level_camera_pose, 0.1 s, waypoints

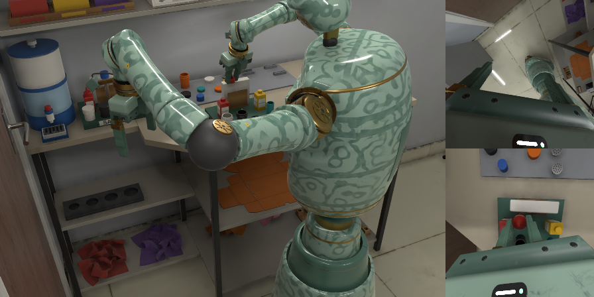R 12 726 1541, -18 94 29, 81 -3 59, 27. L -212 565 896, 0 100 0, 39 0 92, 110. Base. Camera 889, -2 56 83, 100 3 0
R503681635482594529581497559027 L447641474500600500539500592110 B500500500

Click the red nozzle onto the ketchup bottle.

R498686625482595527580499560000 B500500501
